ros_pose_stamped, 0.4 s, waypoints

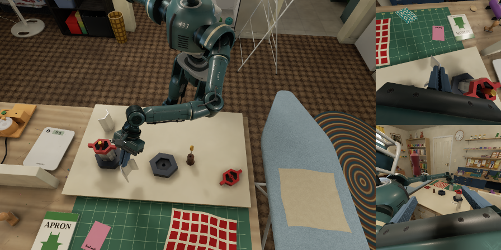R 288 -261 515, 27 96 -12, 94 -24 24, 110. L 680 358 198, 57 19 -80, 32 -95 0, 3. Base. Camera 716 764 980, -37 -40 -84, -76 65 2
right_pose: {position: {x: 0.2883, y: -0.2607, z: 0.5151}, orientation: {x: -0.537, y: -0.520, z: -0.575, w: 0.334}}
right_gripper: {position: 0.1100}
left_pose: {position: {x: 0.6801, y: 0.3580, z: 0.1980}, orientation: {x: -0.936, y: -0.154, z: -0.313, w: 0.053}}
left_gripper: {position: 0.0033}
base: {forward: 0.0000, left: 0.0000, turn_left: 0.000}

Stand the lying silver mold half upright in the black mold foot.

right_pose: {position: {x: 0.2882, y: -0.2608, z: 0.5151}, orientation: {x: -0.537, y: -0.520, z: -0.575, w: 0.334}}
left_pose: {position: {x: 0.6234, y: 0.3716, z: 0.2026}, orientation: {x: -0.948, y: 0.058, z: -0.313, w: -0.015}}
left_gripper: {position: 0.0002}
base: {forward: -0.0002, left: 0.0000, turn_left: 0.000}
